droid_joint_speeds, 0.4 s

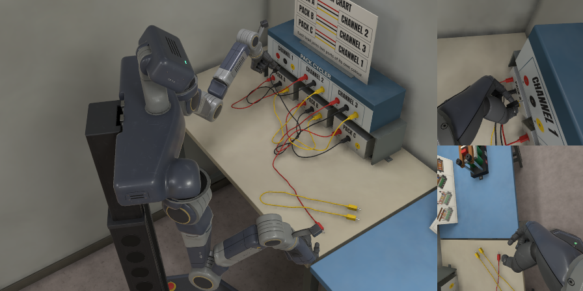R joints 28 10 -7 129 27 -110 100, 423 -210 1030, 52 73 -44, 18 -59 -78, 13, tips 15 27 124, 15 67 125, 6 43 74, -10 41 66, -22 39 60. L joints 64 50 -16 67 15 -85 89, 469 667 1005, 72 -14 -68, 36 -76 54, 3, tips 17 -33 124, 16 -57 125, 7 -45 62, -10 -43 56, -22 -42 51. Torso joints 644. Base. Camera 138 -1082 2266, 3 73 -69, 99 -10 -6

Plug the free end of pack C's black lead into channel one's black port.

[0.00, 0.00, 0.00, 0.00, 0.00, 0.00, 0.00, 0.86, 0.000, 0.000, 0.000, 0.000, 0.000, 0.000, 0.000, 0.000, 0.000, 0.000, 0.000, 0.000, 0.000, 0.000, 0.000, -0.02, 0.09, 0.02, 0.02, 0.01, -0.11, 0.01, 1.00, 0.000, 0.000, 0.000, 0.000, 0.000, 0.000, 0.000, 0.000, 0.000, 0.000, 0.000, 0.000, 0.000, 0.000, 0.000, 0.000, 0.000, 0.000, 0.000]
